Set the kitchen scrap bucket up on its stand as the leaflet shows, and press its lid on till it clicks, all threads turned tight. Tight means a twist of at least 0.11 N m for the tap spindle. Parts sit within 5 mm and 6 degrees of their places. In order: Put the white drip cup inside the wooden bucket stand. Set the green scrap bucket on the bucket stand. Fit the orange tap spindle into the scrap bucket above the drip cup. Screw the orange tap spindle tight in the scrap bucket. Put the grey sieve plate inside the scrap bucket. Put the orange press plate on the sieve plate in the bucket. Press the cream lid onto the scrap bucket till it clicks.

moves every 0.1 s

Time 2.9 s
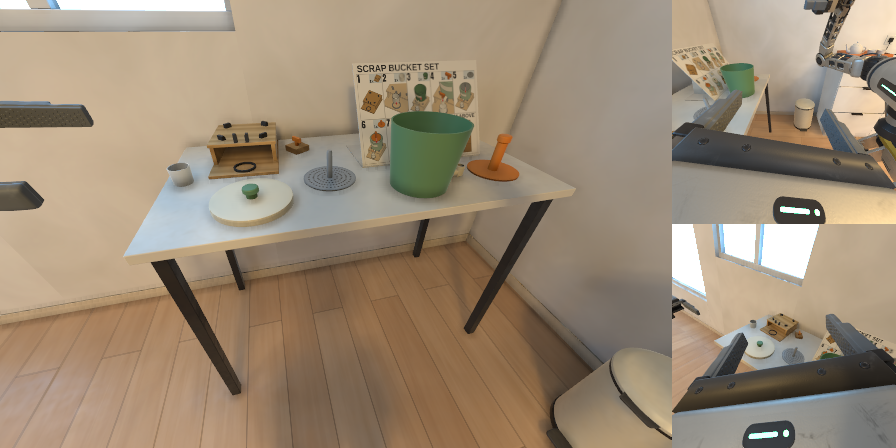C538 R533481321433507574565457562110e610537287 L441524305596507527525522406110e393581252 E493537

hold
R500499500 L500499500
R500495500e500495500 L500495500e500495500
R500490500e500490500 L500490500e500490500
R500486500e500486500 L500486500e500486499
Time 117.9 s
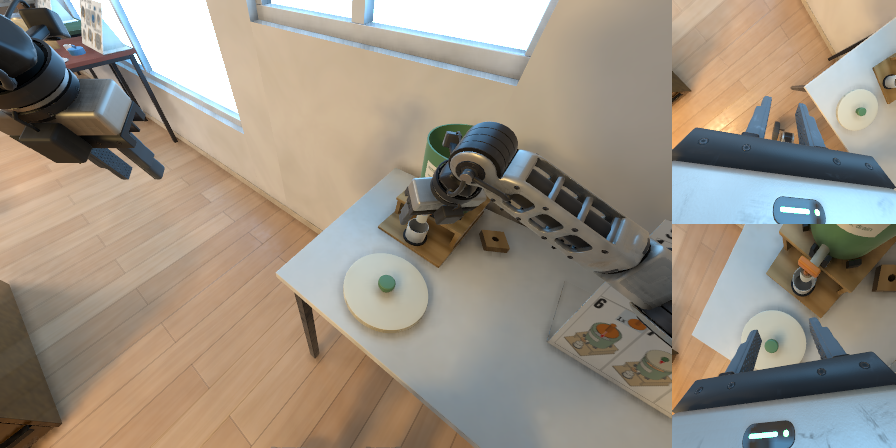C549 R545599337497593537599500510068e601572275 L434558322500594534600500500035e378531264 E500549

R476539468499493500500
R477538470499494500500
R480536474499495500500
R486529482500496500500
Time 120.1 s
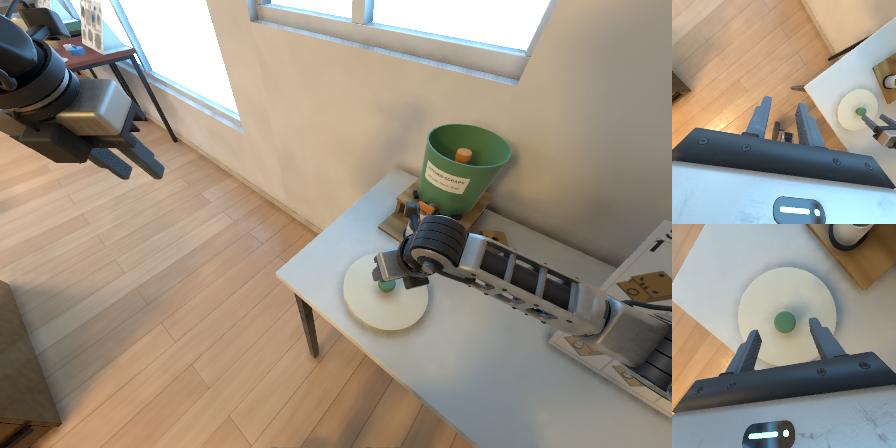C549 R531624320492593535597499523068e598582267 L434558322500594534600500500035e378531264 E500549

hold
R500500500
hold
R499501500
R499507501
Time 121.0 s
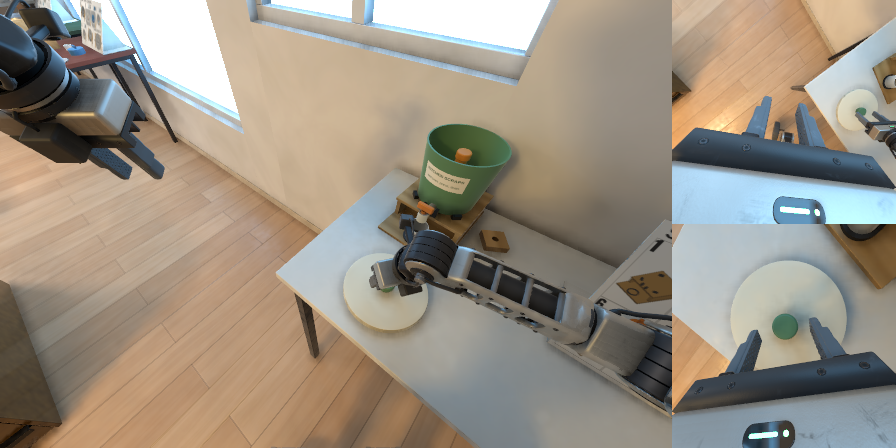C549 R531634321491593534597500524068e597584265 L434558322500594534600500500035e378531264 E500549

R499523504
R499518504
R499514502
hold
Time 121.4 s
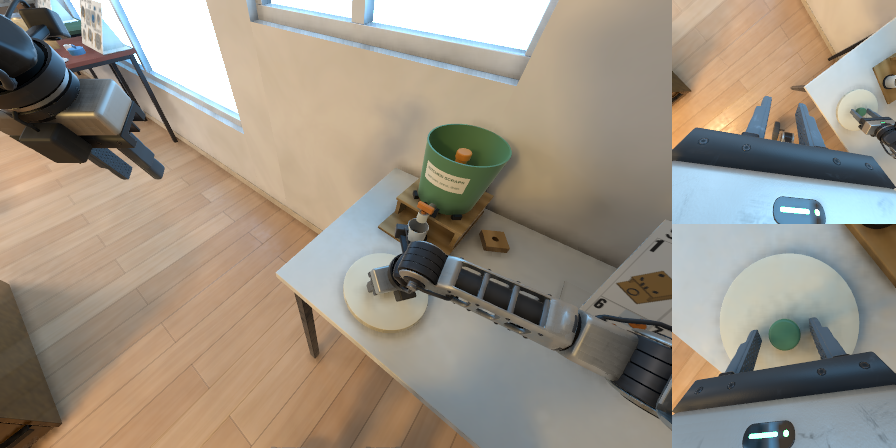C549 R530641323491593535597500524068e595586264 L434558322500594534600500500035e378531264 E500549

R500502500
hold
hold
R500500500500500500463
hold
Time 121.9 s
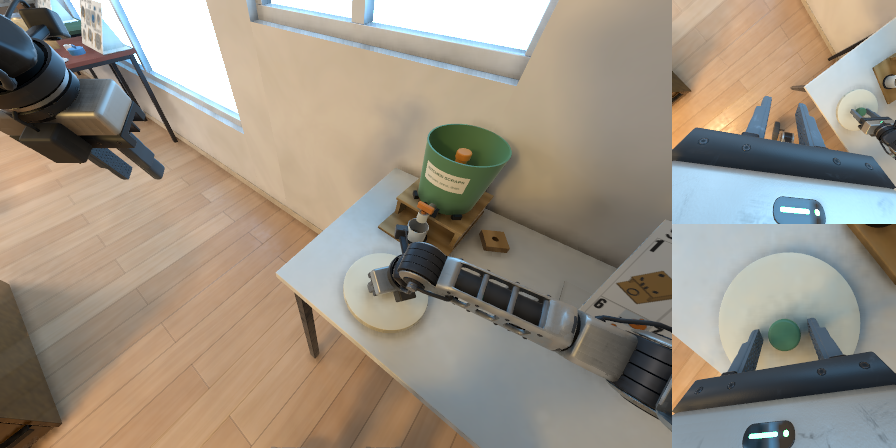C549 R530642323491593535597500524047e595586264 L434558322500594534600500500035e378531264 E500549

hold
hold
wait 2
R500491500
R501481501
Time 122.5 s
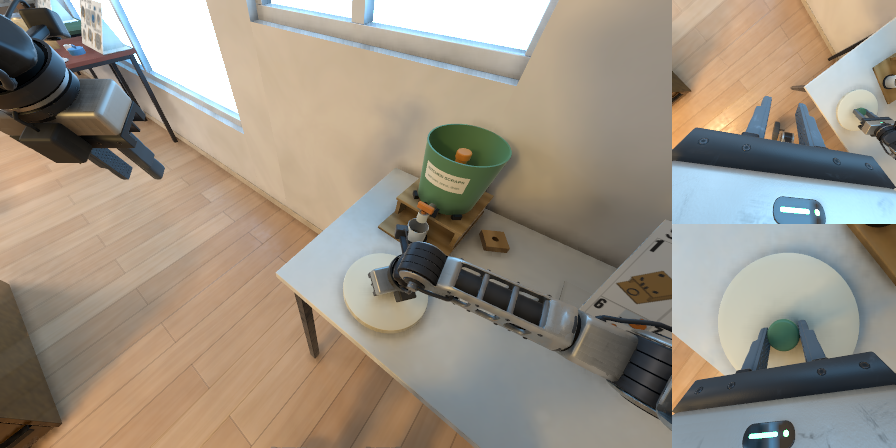C549 R530640322491593535597500524039e595586264 L434558322500594534600500500035e378531264 E500549

R502469506
R504459510500501500500
R506453513500502500500
R508452515500503500500
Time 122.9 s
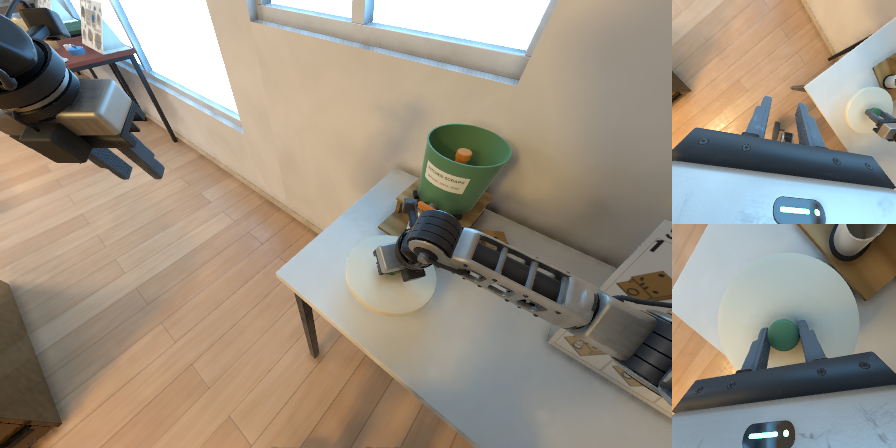C549 R532624326492593535597500522039e597581269 L434558322500594534600500500035e378531264 E500549

R509451516500503500500
R509451516500504500500
R509452515500504500500
R509452515500504500500
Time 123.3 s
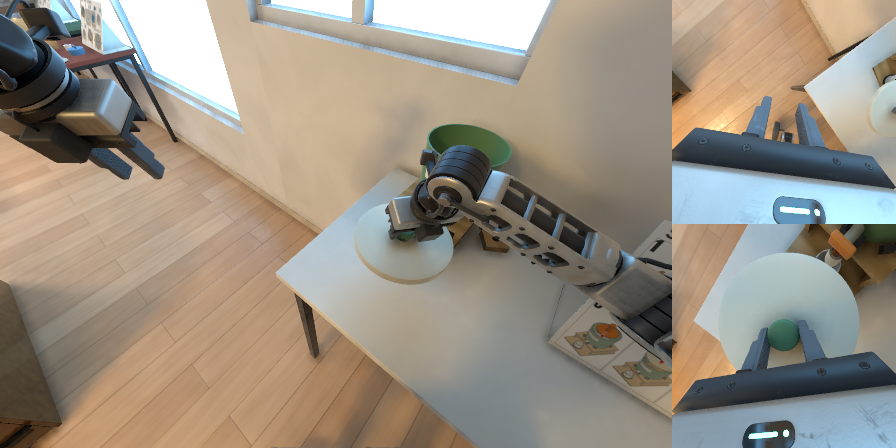C549 R536602333493593535599500517039e597574277 L434558322500594534600500500035e378531264 E500549

R510452516500504500500e500474521
R512452517500504500500e507463521
R516454519500504500500e509461517
R519458521500504500500e509463512
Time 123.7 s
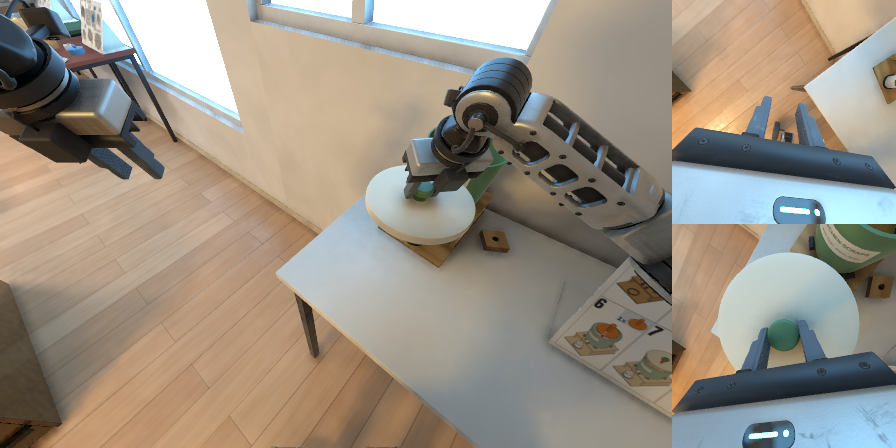C549 R541584339495593535599500512039e599560285 L434558322500594534600500500035e378531264 E500549

R524465526500504500500e508467508
R529472531501505500500
R532481535501505500500
R533489538501504500500
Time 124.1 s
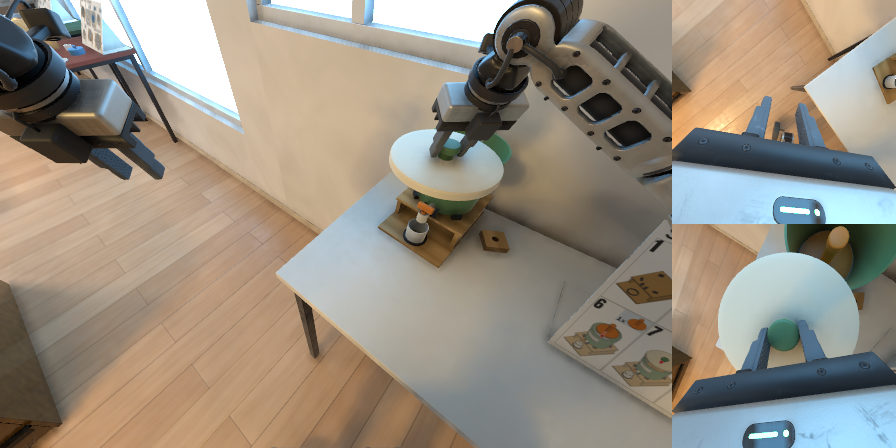C549 R552570351498593536600501505039e601549288 L434559322500594534600500500035e378531264 E500549

R533496539501504500500
R533501540501504499500
R532505540501504499500
R531507540501504500500
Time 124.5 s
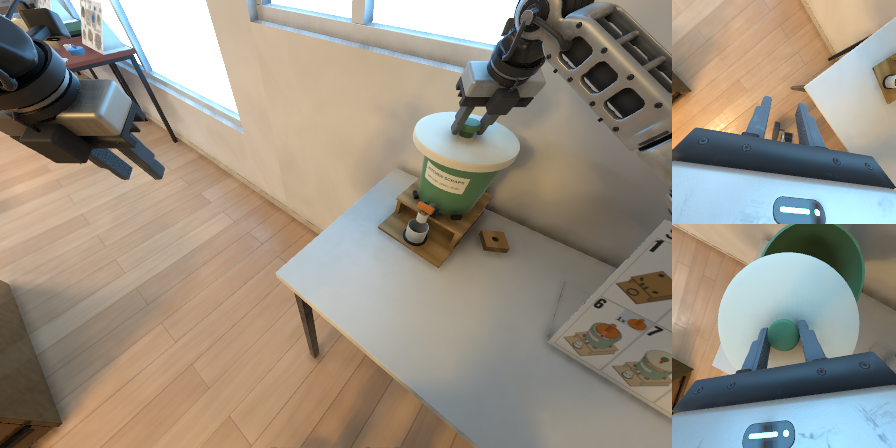C549 R568569371500593536600501498039e598545291 L434559322500594534600500500035e378531264 E500549

R529510538500504500500
R526512534500503499500
R518512525501503499500
R510510515
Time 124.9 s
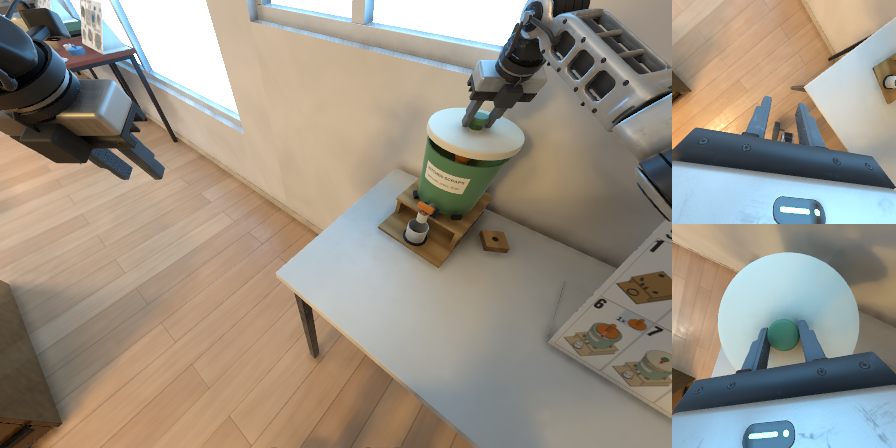C549 R579573384501594535600501494039e590541297 L434559322500594534600500500035e378531264 E500549

R505506507
hold
hold
hold
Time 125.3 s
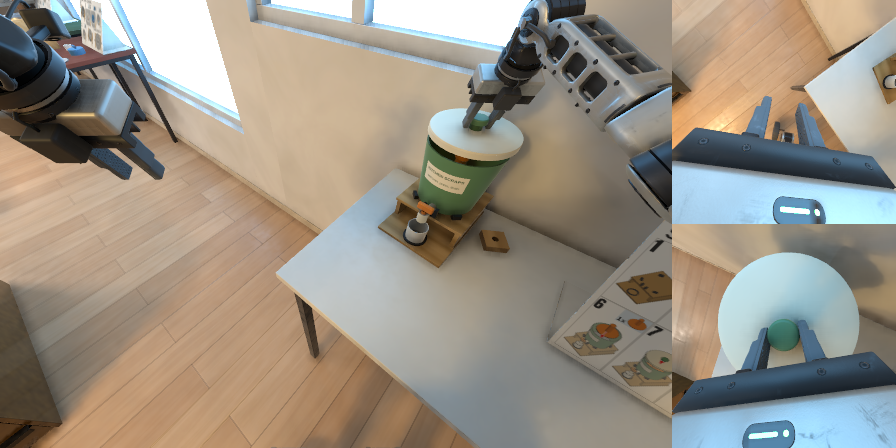C549 R581575387502593536600501492039e589540297 L434559322500594534600500500035e378531264 E500549

hold
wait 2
R499501500
R499504500
R499505500
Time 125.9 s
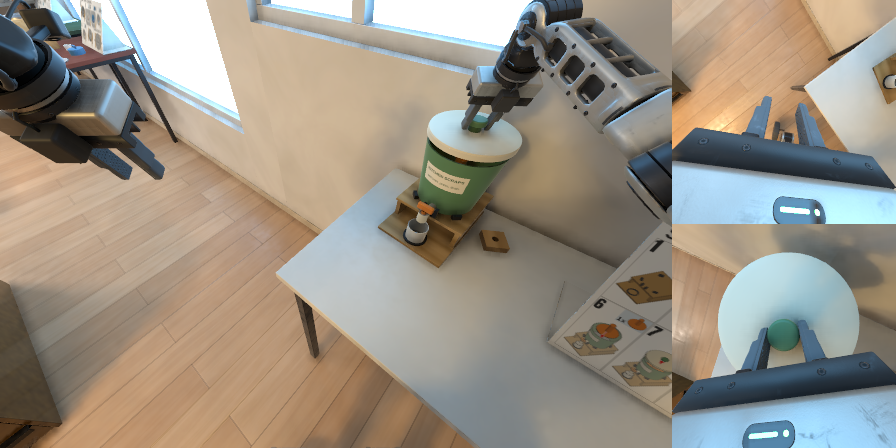C549 R581576387502593536600501492039e589541297 L434559322500594534600500500035e378531264 E500549

R500505500
R500505500
R500505500
R499505500
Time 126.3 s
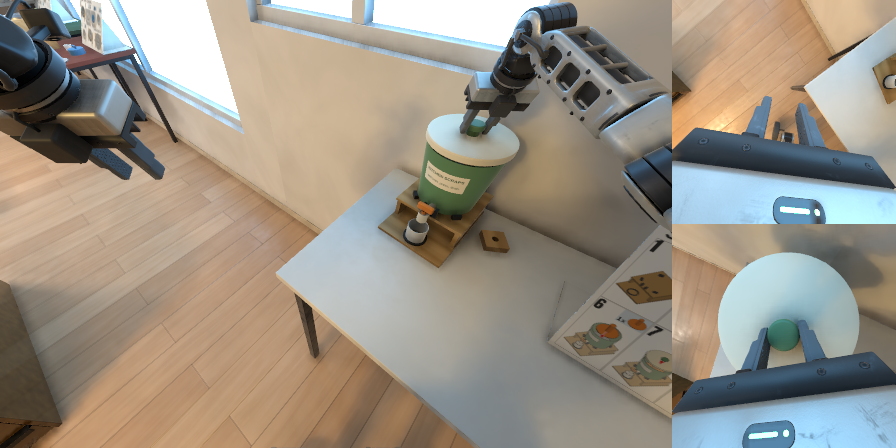C549 R580578387502593536600501493039e589542297 L434559322500594534600500500035e378531264 E500549

R499505500
R500505500
R500505500
R500506500
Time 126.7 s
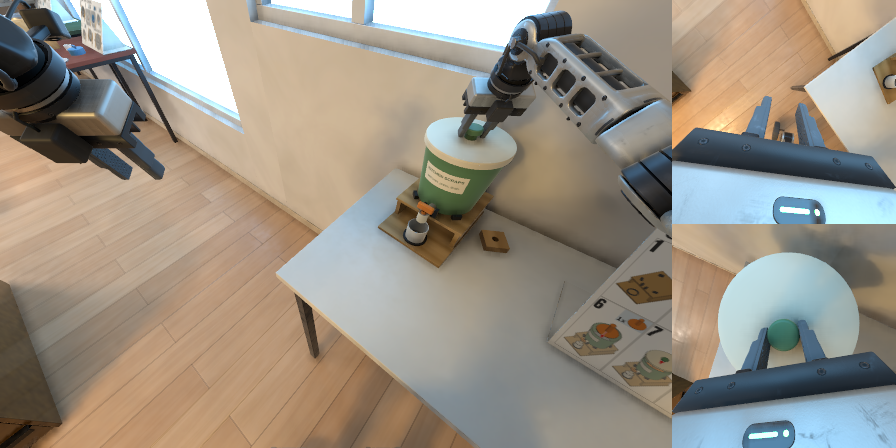C549 R580581387502593536600501493039e589543297 L434559322500594534600500500035e378531264 E500549

R500506500
R500505500
R500504500
R500505500
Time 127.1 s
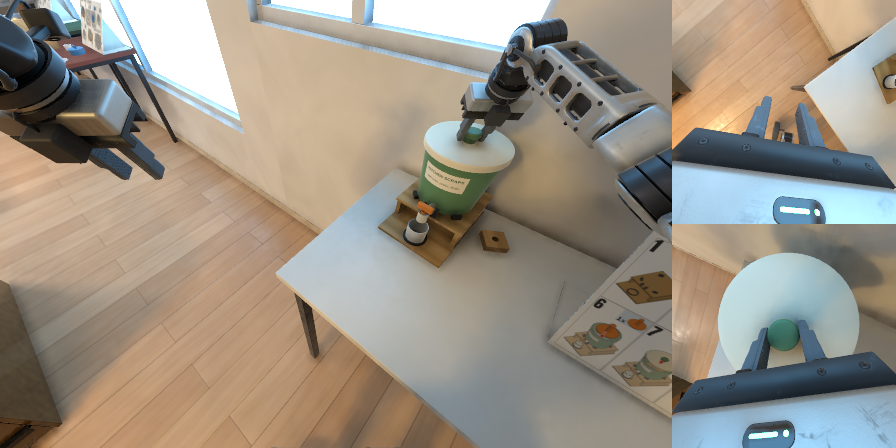C549 R580583387502593536600500493039e589544297 L434559322500594534600500500035e378531264 E500549

R500507500
R500509500499500500500
R500512499
R500514499
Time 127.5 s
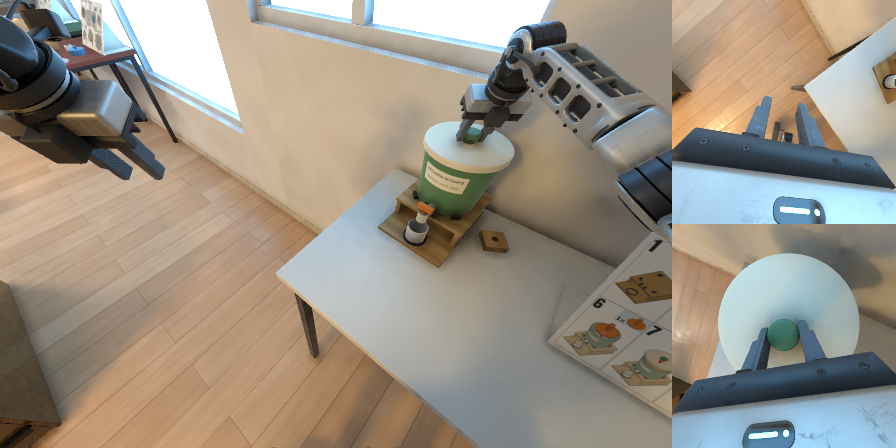C549 R580583388503593537600500493039e589545297 L434559322500594535600500500035e378531264 E500549

R500517499
R500519499
R500521499
R500523500
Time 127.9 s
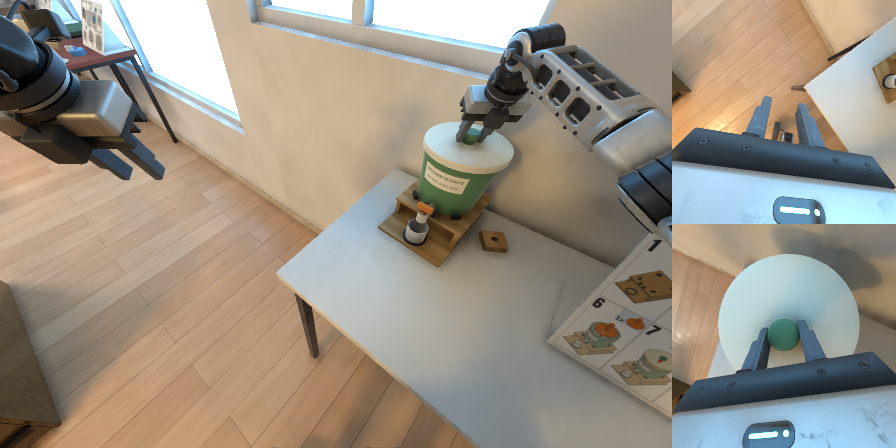C549 R581583388503592538600500493039e590545297 L434559322500594535600500500035e378531265 E500549

R500502501498500500500
hold
hold
hold
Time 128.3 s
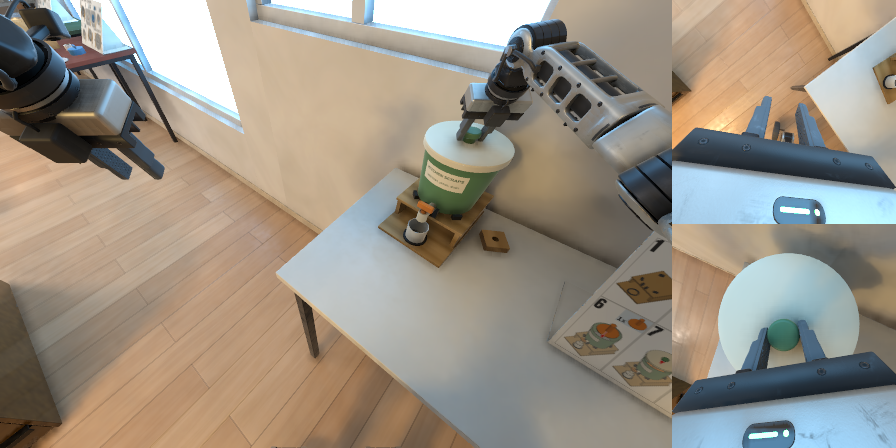C549 R580583387503593537600500492039e589544297 L434558322500594534600500500035e378531264 E500549

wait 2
R500501498499500500500
R500499498
hold
R500499499499500500500
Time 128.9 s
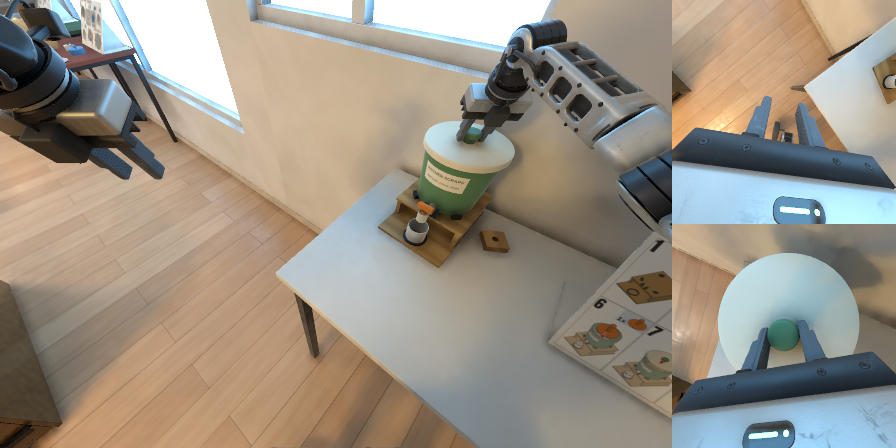C549 R580583387503593536600500492039e589544297 L434558322500594534600500500035e378531264 E500549

hold
R500499500
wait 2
R500500500
R500502500500500500525
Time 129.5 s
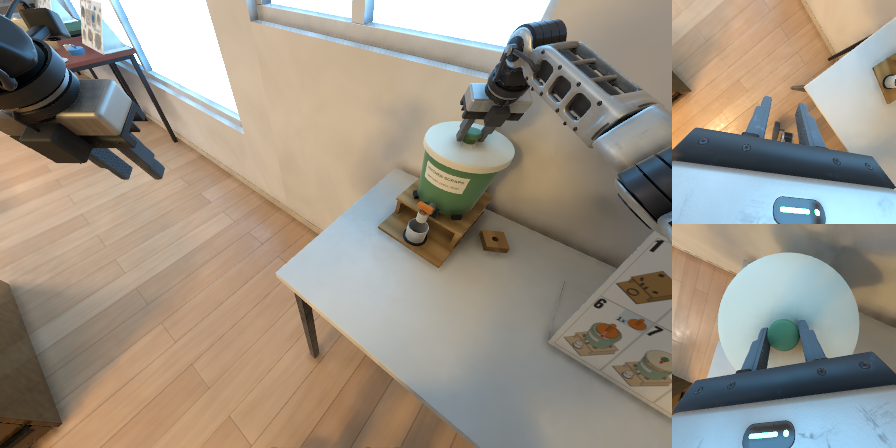C549 R580583387503593535600500492039e589544297 L434559322500594534600500500035e378531264 E500549

hold
R500502500
hold
R500500500
R500491500
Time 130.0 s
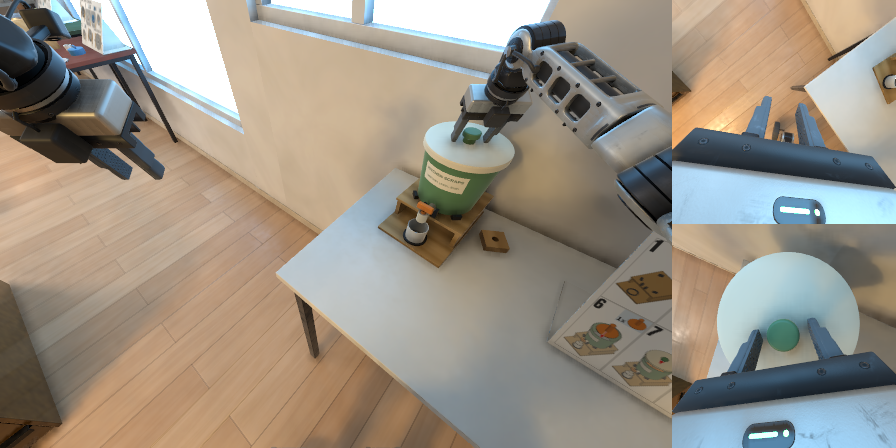C549 R580584387503593535600500492064e589544297 L434559322500594534600500500035e378531264 E500549

R499481500
R499473499
R499471495
R498469484500499500500
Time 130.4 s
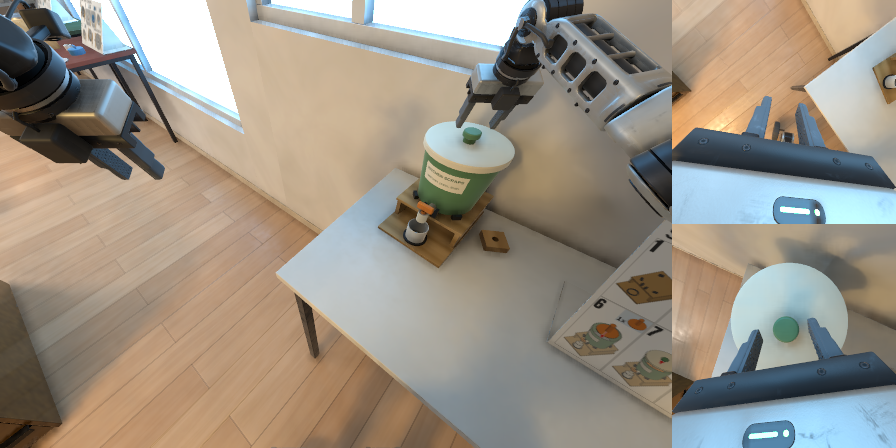C549 R580573386503593536600500492064e590540297 L434559322500594534600500500035e378531264 E500549

R496471472
R494474462499499500500
R493478457499499500500
R493482458499499500500
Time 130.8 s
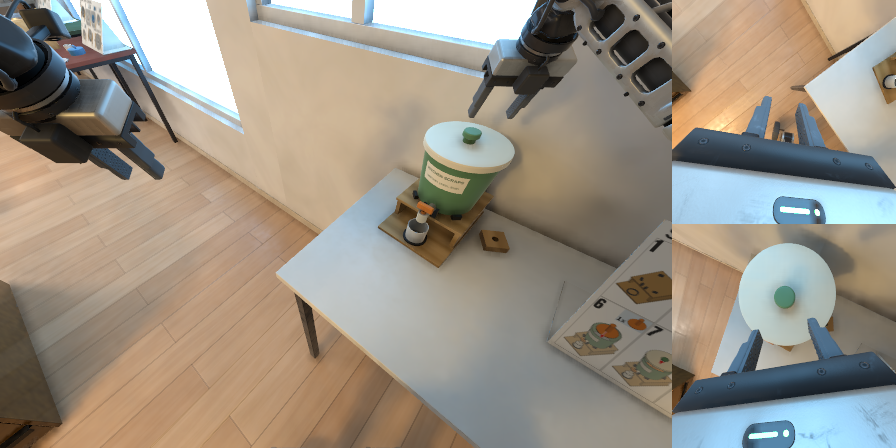C549 R577561371502593536600500494064e601540290 L434559322500594534600500500035e378531264 E500549

R494485462499499500500
R495488471
R496492481
R498497491
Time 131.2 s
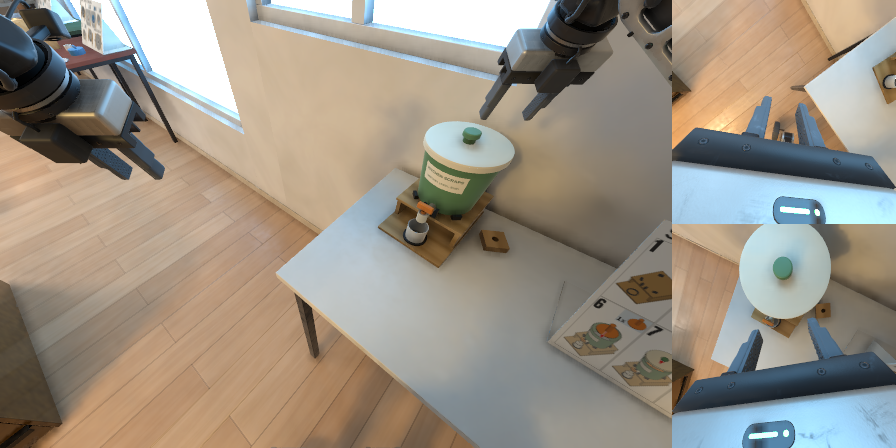C549 R575556358502593536600500495064e607540285 L434559322500594534600500500035e378531264 E500549

R500500497499499500500
hold
R500500500
hold
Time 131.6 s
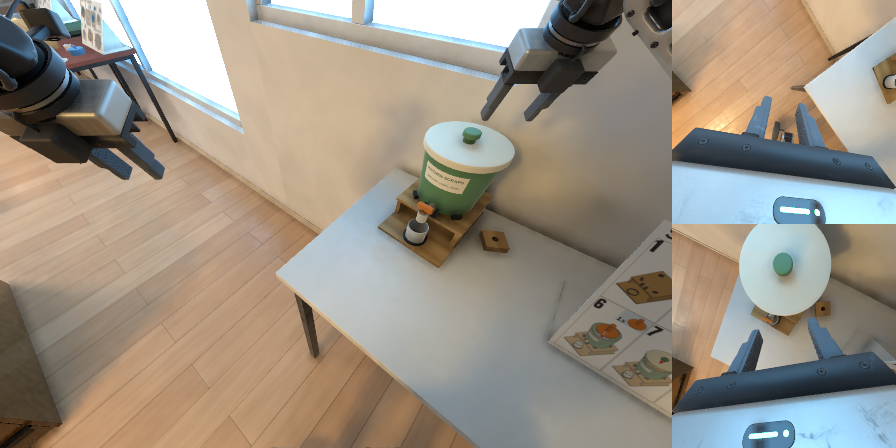C549 R575556357502594535600499496064e607540285 L434559322500594534600500500035e378531264 E500549

hold
hold
hold
hold
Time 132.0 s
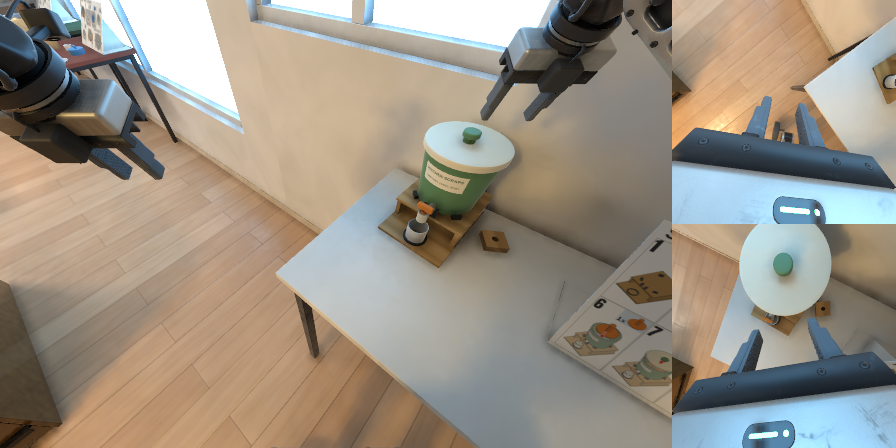C549 R575555357502594535600499496064e607540285 L434559322500594534600500500035e378531264 E500549

hold
hold
hold
hold
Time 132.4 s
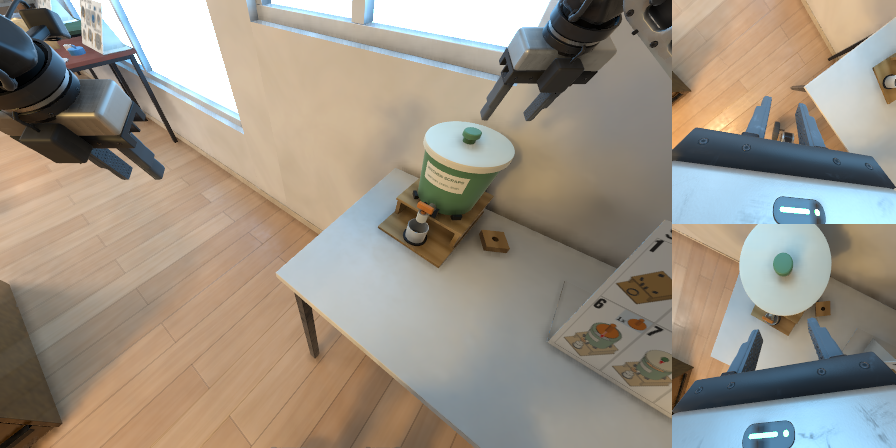C549 R575555357502594535600499496064e607540285 L434559322500594534600500500035e378531264 E500549

done
